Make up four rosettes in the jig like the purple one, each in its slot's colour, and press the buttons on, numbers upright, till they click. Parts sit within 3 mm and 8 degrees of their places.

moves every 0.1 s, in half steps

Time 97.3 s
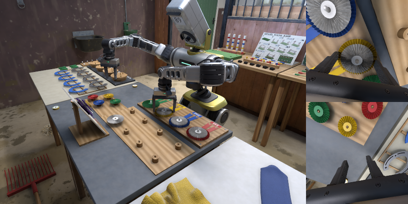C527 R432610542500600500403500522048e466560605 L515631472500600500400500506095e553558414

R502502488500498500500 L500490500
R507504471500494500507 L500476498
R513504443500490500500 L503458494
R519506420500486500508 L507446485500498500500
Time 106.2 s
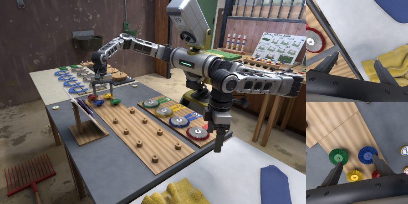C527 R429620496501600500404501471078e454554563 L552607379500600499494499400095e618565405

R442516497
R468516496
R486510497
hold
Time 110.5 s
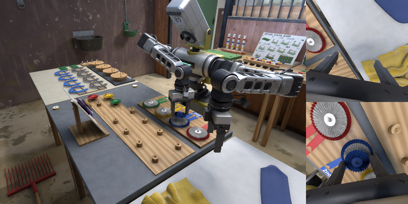C527 R533623448500600500404500471063e492547503 L552607379500600499494499400095e618565405

hold
R500500500
R500502500
R500508500
R500514502
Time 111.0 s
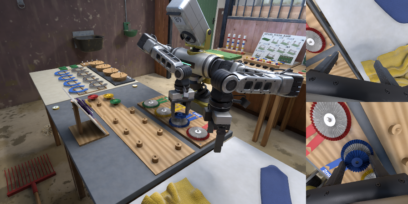C527 R533624448500600500404500471063e492547503 L552607379500600500494499400095e618565405

R500520502
R500522502
R500520500
R500516500
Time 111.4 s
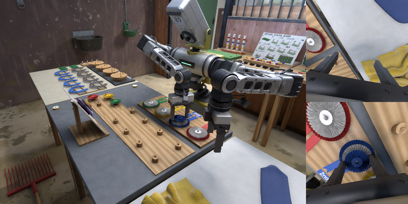C527 R533627448500600500404500471063e492549502 L552607379500600500494499400095e618565405

R500512500
R500508500500500500512
R500504500
hold
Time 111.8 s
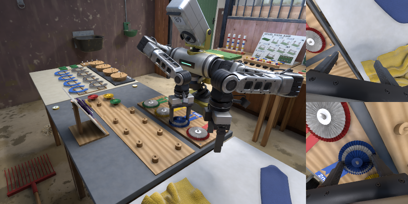C527 R533630448500600500404500471075e492550502 L552607379500600500494499400095e618565405

hold
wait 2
R500486500500500500503
R498472500
R493460505
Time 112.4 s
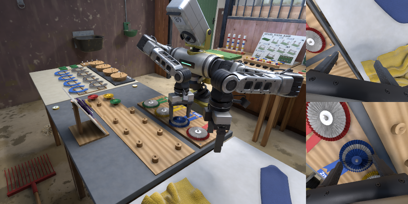C527 R533626448500600500404500471078e492549503 L552607379500600500494499400095e618565405

R484456511
R458466529
R430480548
R407490562
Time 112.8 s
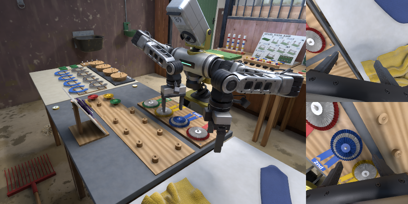C527 R521619456500600499404500471078e484544511 L552607379500600500494500400095e618565405

R395496570
R393500574e430490591
R390502575e437494596
R390500575
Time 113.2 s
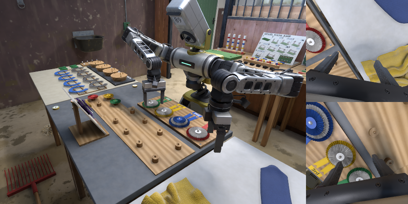C527 R501619470500600499404500471078e468542530 L552607379500600500494500400095e618565405

R391500573
R393500574
R393502574
R391502573e480512598
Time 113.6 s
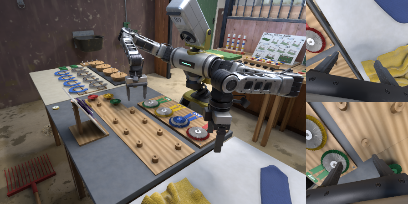C527 R475619488501600499404500471078e459545553 L552607379500600500494500400095e618565405

R391500573e487516593
R391498573e491522590
R391500573e495526580
R391502573e501524571
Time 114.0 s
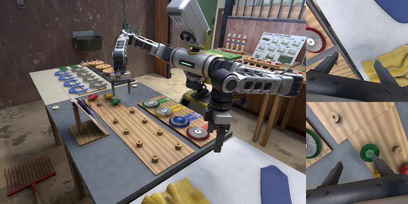C527 R451619504501600499404500471078e457549573 L552607379500600500494500400095e618565405

R393504572
R404506566
R418512556
R444516538502498502500
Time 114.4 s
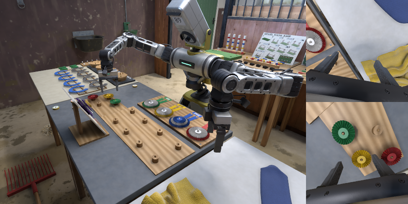C527 R432621517501600500404500471078e457555584 L552607379500600500494500400095e618565405

R468518520
R487512506
hold
hold
hold
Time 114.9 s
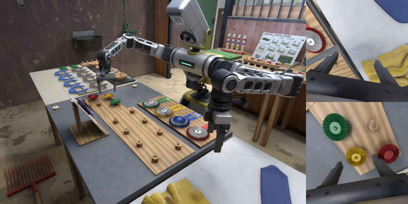C527 R429623519500600500404500470078e457556584 L552607379500600500494499400095e618565405

hold
R502512500
R502524500
R502530502
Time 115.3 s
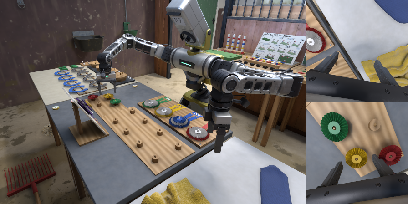C527 R429626519500600500404500470078e457557584 L552607379500600500494499400095e618565405

R502528500498502500500
R502520500
R502512500500500500483
hold
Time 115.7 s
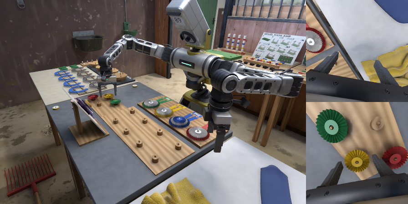C527 R430630519500600499404500471078e456559585 L552607379500600499494499400095e618565405

hold
hold
R500496500
R500486500e502488498
R500472500
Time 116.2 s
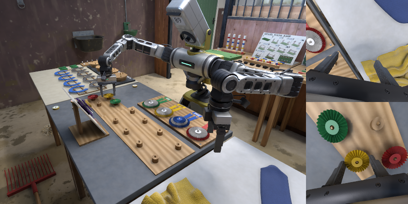C527 R430629519500600500404500471063e456558584 L552607379500600499494499400095e618565405

R507458497
R518452489
R548462474
R577476457
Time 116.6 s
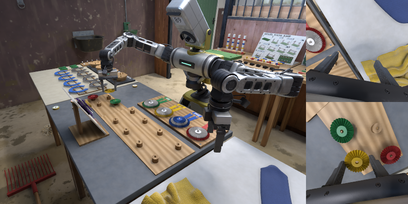C527 R435620516500600499404500471063e457555584 L552607379500600499494499400095e618565405

R600488445e498476465
R611496437e499470451
R616500436e499470439
R616500436e501472429
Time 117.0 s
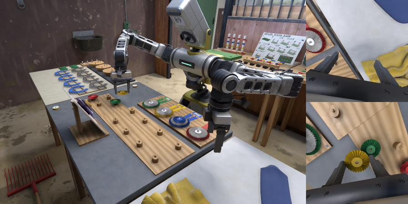C527 R455619505499600500404499471063e457549574 L552607379500600500494499400095e618565405

R615500438e505472420
R615500438e511474410
R614500436e518476404
R614500436e525478399
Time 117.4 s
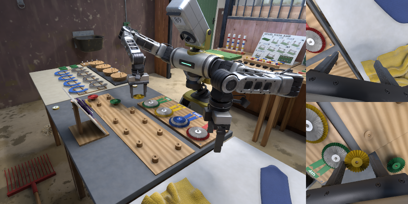C527 R483619490499600500404499471063e459543555 L552607379500600499494499400095e618565405

R613500438e535480397
R613502438e541486398
R602506444e546494407
R588510451e543498421
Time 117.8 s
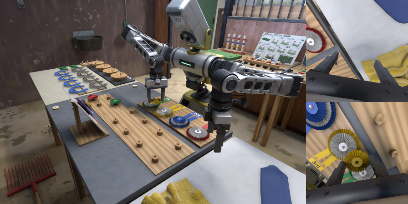C527 R504619478499600500404499471063e468539533 L552607379500600499494499400095e618565405

R559516468e531504445
R532518482e516506468
R510512492
R502504498
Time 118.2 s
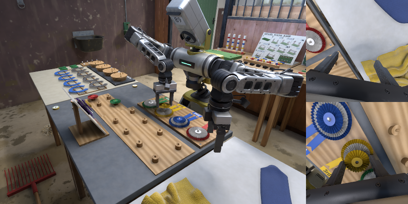C527 R515623472500600500404500471063e473540524 L552607379500600499494499400095e618565405

hold
hold
R498506500
R498516502
R500522502
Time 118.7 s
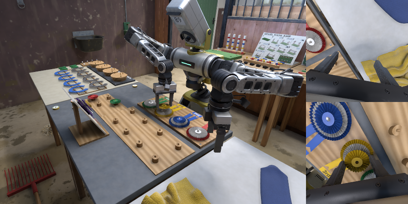C527 R515624472500600500404500471063e473541524 L552607379500600500494499400095e618565405

R500522502
R500520500
R500518500
R500512500
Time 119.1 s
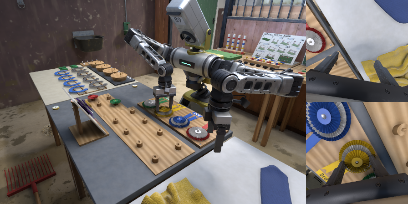C527 R515629472500600500404500471063e473543522 L552607379500600500494499400095e618565405

R500508500500500500512
hold
hold
hold
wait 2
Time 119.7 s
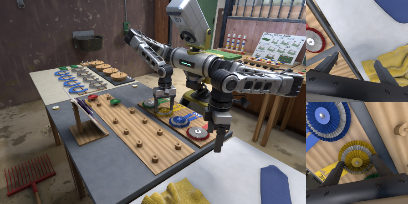C527 R515630472500600500404500471075e473544522 L552607379500600500494499400095e618565405

R498488500500500500503
R498474500
R496462501
R489456506
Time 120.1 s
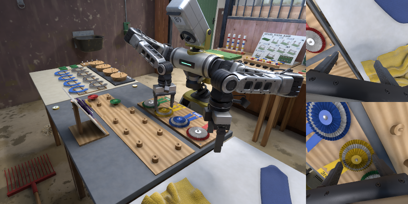C527 R514625472500600500404500471078e472542524 L552607379500600500494500400095e618565405

R460464517
R430476528
R404490535
R390496543e458510586
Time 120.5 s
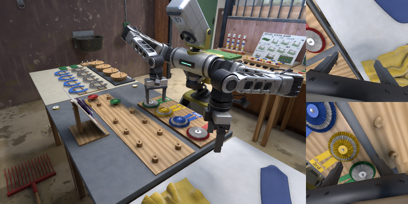C527 R501619477500600499404500471078e466541536 L552607379500600500494500400095e618565405

R386500546e463512589
R384500546500500500500e468518586
R384502544e473522580
R384502546e480524574
